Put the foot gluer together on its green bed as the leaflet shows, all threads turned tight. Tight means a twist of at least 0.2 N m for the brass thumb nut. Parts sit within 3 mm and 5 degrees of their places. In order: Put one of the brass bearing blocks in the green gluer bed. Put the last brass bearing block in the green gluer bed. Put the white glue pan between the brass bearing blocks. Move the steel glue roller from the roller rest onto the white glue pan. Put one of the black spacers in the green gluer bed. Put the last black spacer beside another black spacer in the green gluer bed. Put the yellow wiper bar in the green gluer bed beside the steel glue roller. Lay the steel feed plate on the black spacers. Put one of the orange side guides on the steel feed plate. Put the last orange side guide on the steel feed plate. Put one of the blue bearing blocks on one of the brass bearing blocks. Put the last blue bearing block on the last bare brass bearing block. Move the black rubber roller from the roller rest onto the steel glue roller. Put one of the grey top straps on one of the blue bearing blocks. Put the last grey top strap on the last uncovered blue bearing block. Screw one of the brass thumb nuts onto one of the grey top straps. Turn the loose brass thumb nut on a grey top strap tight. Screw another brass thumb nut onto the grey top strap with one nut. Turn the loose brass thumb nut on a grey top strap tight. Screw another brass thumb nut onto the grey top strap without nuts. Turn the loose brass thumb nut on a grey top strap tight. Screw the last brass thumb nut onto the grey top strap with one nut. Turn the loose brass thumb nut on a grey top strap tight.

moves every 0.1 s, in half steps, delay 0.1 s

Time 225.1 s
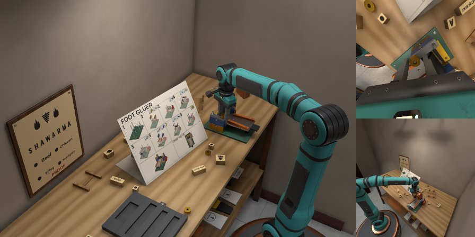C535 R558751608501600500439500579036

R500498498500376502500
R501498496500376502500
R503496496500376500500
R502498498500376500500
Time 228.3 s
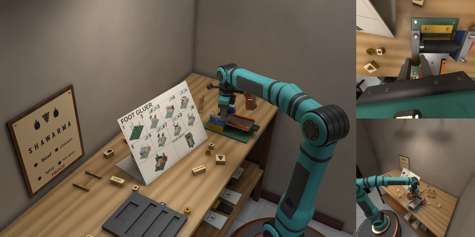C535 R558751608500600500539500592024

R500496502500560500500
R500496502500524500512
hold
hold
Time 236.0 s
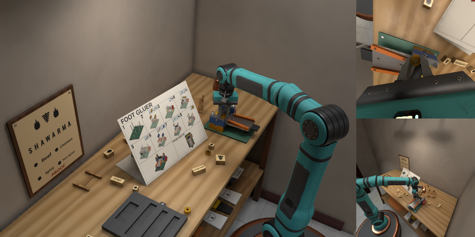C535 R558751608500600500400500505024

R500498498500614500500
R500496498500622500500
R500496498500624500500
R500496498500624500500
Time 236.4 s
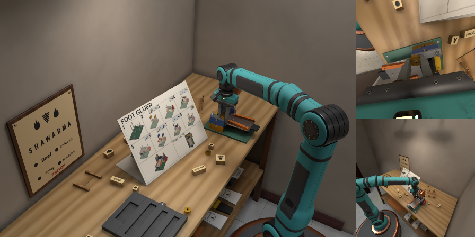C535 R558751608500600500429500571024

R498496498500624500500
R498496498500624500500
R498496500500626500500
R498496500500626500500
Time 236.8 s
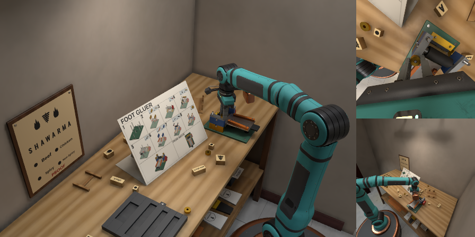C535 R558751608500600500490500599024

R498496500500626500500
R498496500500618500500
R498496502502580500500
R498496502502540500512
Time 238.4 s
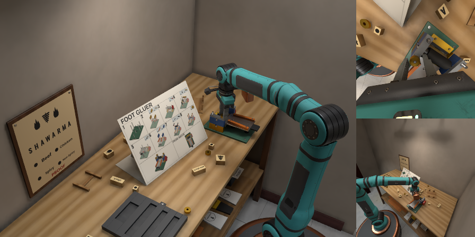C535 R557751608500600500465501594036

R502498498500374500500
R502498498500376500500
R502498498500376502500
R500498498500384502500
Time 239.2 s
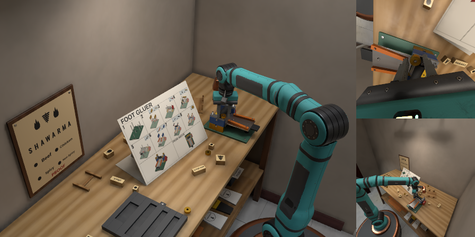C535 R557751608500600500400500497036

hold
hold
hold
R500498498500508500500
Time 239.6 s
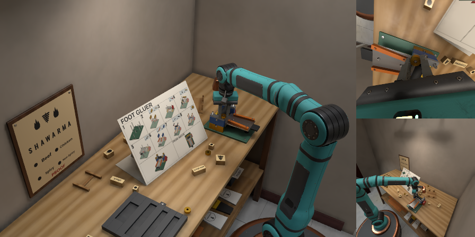C535 R558751608500600500400500496024

R500498498500544500500
R500498498500586500500
R500498498502614500500
R500498498502622500500
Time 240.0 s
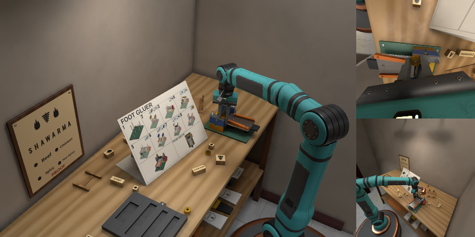C535 R558751608500600500404500529024

R500498498502624500500
R500498500500624500500
R500498500500624500500
R500498500500624500500
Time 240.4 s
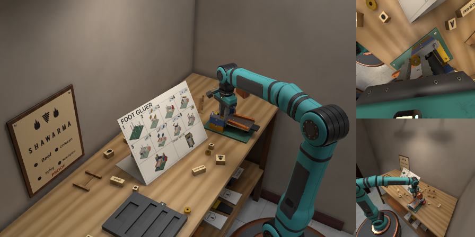C535 R558751608500600500453500588024

R500498500500626500500
R500498500500626500500
R500498500500624500500
R500498500500616500500
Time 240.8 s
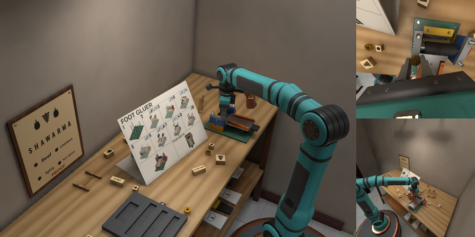C535 R558751608500600500538500592024

R500498500500580500500
R500498500500540500500
hold
hold
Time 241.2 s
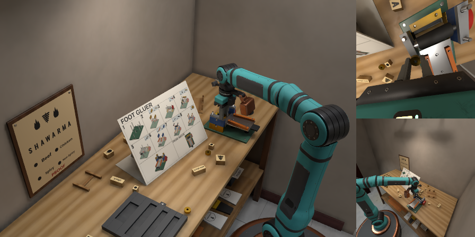C535 R558751608500600500568500573024

hold
R500498498500500500500
hold
hold
hold
R500498498500500500500
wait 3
R500498498500500500512
hold
hold
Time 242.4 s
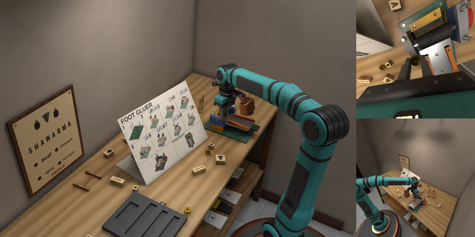C535 R558751608500600499569500572037

hold
hold
R502496498500472500500
R500496500502432500500
R500498500502398500500
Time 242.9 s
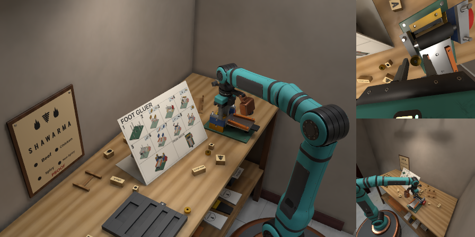C535 R558751608500600499566500575036

R500498500500382500500
R500498498500378500500
R500498498500376500500
R500498498500376500500
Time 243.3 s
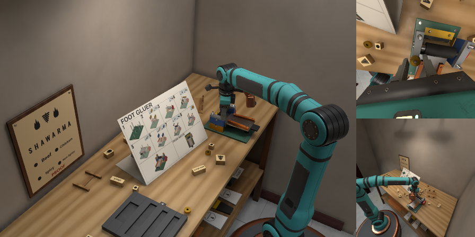C535 R557751608500600499503501600036

R502498498500374500500
R502498498502374500500
R502496498502376500500
R500496498500376500500
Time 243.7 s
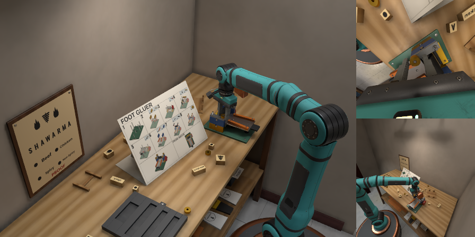C535 R558751608501600500425501566036

R500498498500376500500
R500498498500398502500
R503498496500440502500
hold
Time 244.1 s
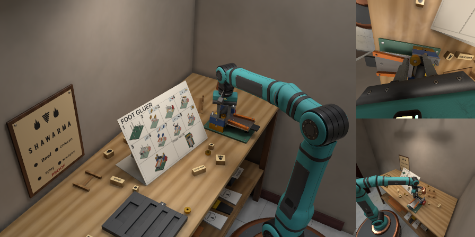C535 R557751608500600500400500501036

R500498498
hold
hold
R500498498500500500478
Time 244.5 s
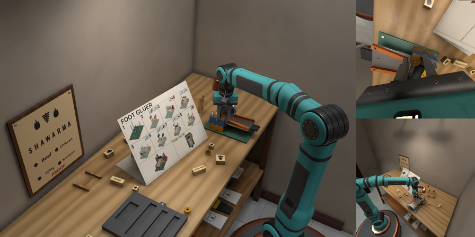C535 R557751608500600499400500496036

hold
hold
hold
R500496498502522500500
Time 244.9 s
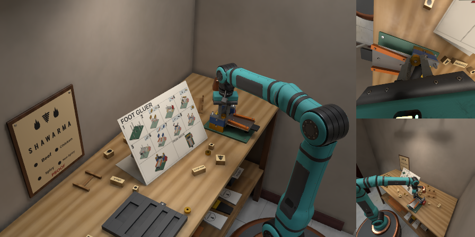C535 R558751608500600499400500496024

R500496498502562500500
R500496498502596500500
R500496498500612500500
R500496498500616500500
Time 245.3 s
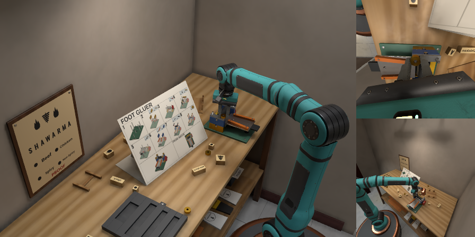C535 R558751608500600500406500535024

R500496498500618500500
R500496498500618500500
R498496498500618500500
R498496498500608500500
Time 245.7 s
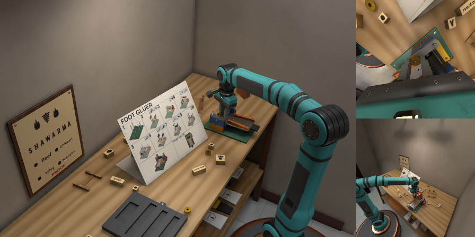C535 R558751608500600500454500589024

R498496500500592500500
R498496500500574500500
R498496500500558500500
R498496500500540500500
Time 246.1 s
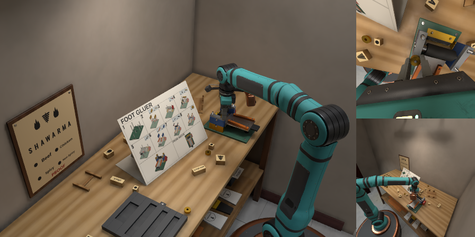C535 R558751608500600499507501600024

R500496500502522500500
R500496500502510500500
hold
hold
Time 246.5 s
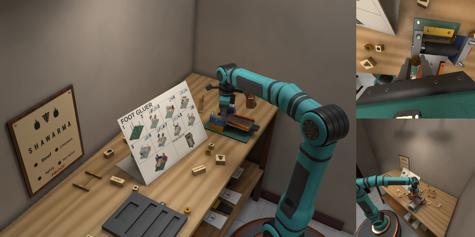C535 R558751608500600500520500598025

R500498498500500500500
hold
hold
hold
R502498498500500500511
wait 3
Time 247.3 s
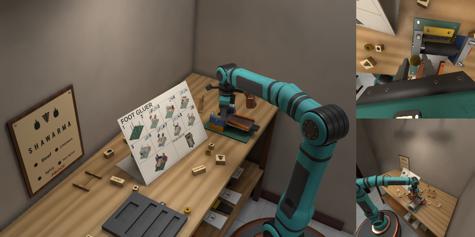C535 R558751608501600499520500598036

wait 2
R498486498
R498472498
R497454494500496500500
R494448485500490500506
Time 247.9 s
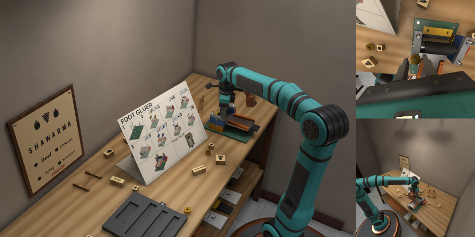C535 R557748608501600499520500598036

R485454464500482500500
R472472442500472500500
R460498412500454500500
R450520392500440500500
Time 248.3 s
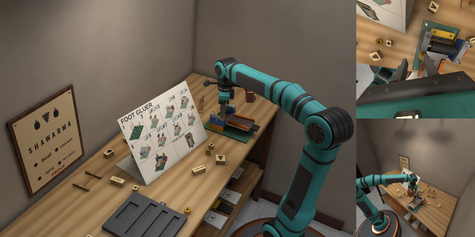C535 R554742601501600499507500600042

R446538383500430502500
R446550383500426502500
R450560394500430502500
R456566407500438502500
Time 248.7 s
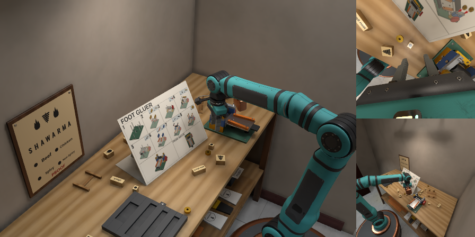C535 R544749580501600500464500593042

R467564431500454502500
R478558453500468502500
R489546474500480502500
R496534487
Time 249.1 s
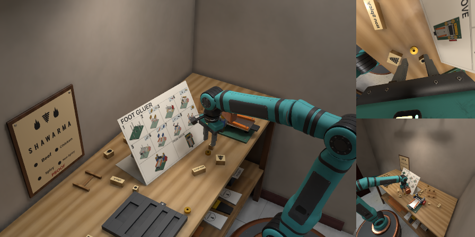C535 R539760569500600500440500580042

R499518496500494500500
R500506498500498500500
hold
R502498498
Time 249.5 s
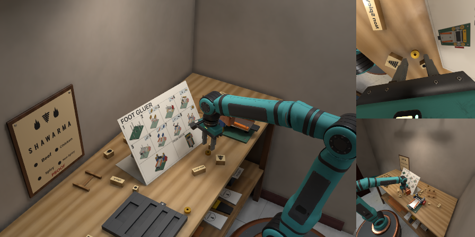C535 R538764568500600500437500578042

hold
hold
hold
R502498500
R502500500
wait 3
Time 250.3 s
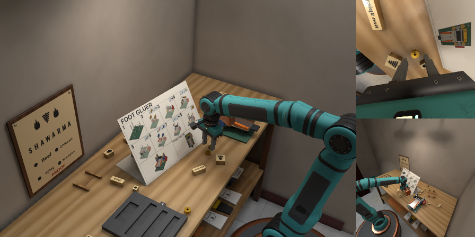C535 R538764568500600500437500578042

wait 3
R502510498
R503524496
R503538496
R502544498
R502538498
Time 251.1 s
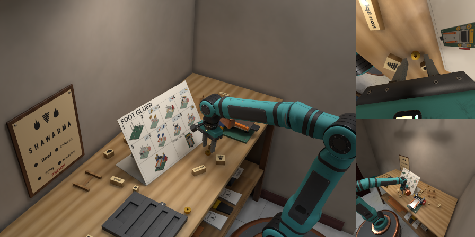C535 R538768568500600500437500578042

R502528498
R502514498500500502500
hold
hold
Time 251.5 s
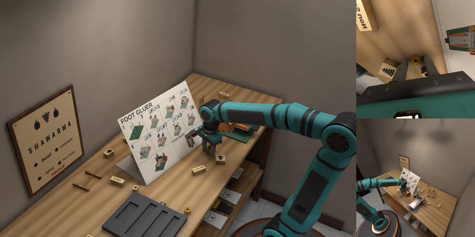C535 R539774568500600500437500578042

R500498500500500500500
R500498500500500500473
hold
hold
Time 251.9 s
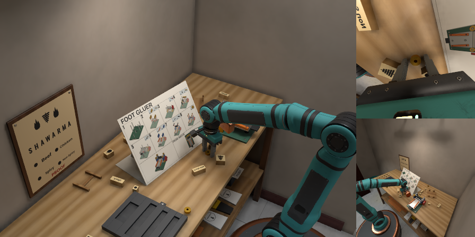C535 R539774568500600500437500578035

hold
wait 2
R502484498
R502470500
R502446500500498500500
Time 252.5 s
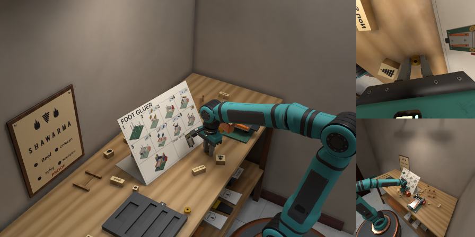C535 R539773568500600500437500578024

R503428505500494500500
R504412527500482500500
R510406556500468500500
R514408591500452500500
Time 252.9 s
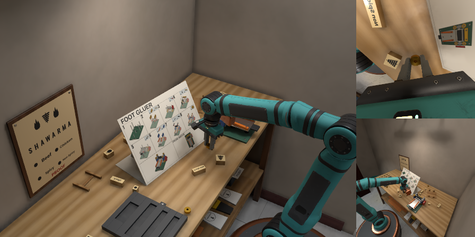C535 R539762569499600500434500575024

R518414616500438500500
R522424632500430500500
R523434639502426498500
R523448637502432498500
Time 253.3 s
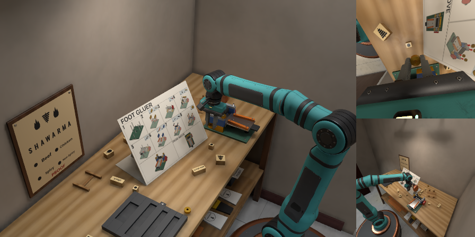C535 R541747588499600499412500547024

R521462626502442500500
R518486603502456500500
R514506577502470500500
R508520546502482500500
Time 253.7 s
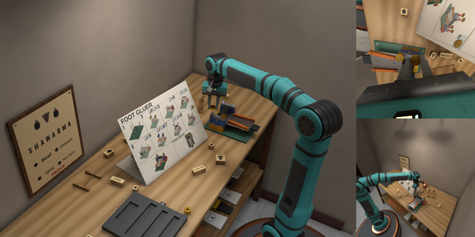C535 R545740611500600499401500511024

R503524523500488500500
R501516506
hold
R500500498502500500500
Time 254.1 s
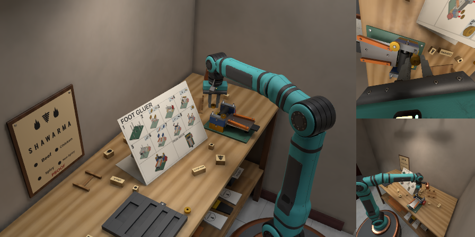C535 R546744618500600499400500501024

hold
hold
hold
hold
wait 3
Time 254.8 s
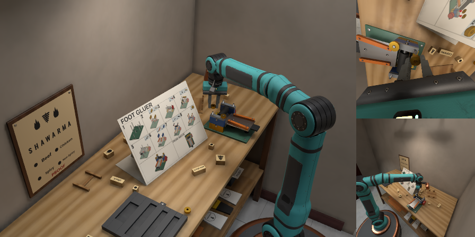C535 R546744618500600500400500501024

R501496496
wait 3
R501498496
R501500494
R501502490
R500502488
R500502486
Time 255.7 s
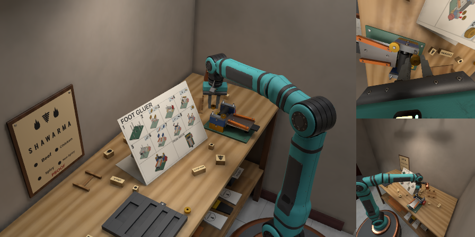C535 R546744617500600500400500501024

R500502488
R502502488
R501504490498500500500
R501508494
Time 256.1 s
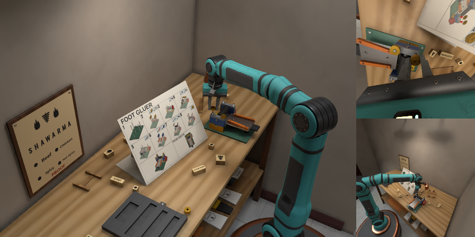C535 R546745615500600500400500501024

R501510496
R500510498
R501510496
R501510496
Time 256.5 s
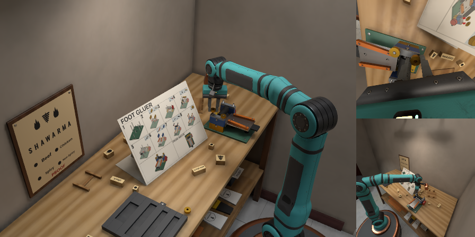C535 R546747615500600499400500501024

R500498498
R501492496
hold
hold
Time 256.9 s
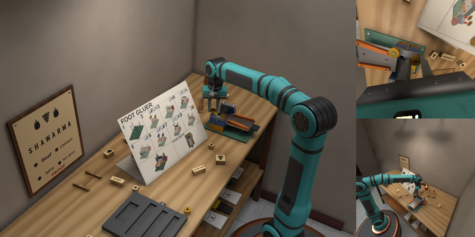C535 R546748615500600499400500501024

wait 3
R501498496
R500498498
R500500498
R498500498
R499500496
hold
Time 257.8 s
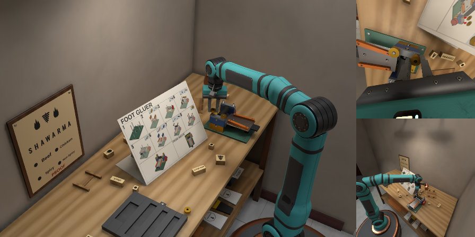C535 R545748615500600499400500501024

R501498494
hold
R503498494500500500500
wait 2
R503498496
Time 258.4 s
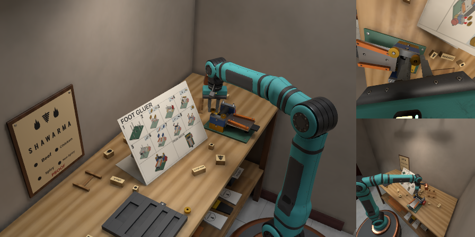C535 R546748615500600500400500501024

hold
R500498498
hold
R501498496
R501502496
R501504496
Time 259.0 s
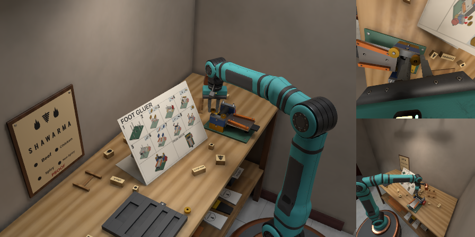C535 R546748615500600499400500501024

R501508496
R501508496
hold
hold
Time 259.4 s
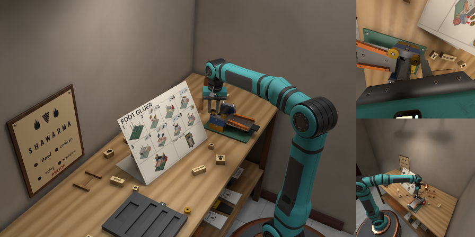C535 R546749615500600500400500501025

R501498494
hold
hold
R501498494500542500500
R501498494500584500500
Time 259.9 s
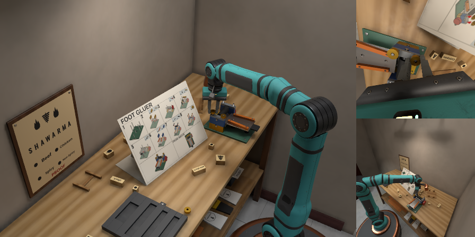C535 R546750615500600500400500502024

R501498496500614500500
R501498496500620500500
R501498496500620500500
R501498496500620498500
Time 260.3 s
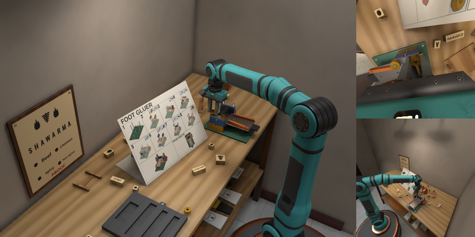C535 R546750615500600500424500565024

R499498496498620498500
R499498496498620500500
R499498496500620500500
R499498496500622500500
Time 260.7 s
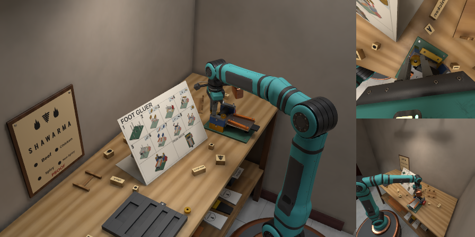C535 R546750615500600500488500599024

R499498496500622500500
R499498496500614500500
R499498496500578500500
R500498498500540500512
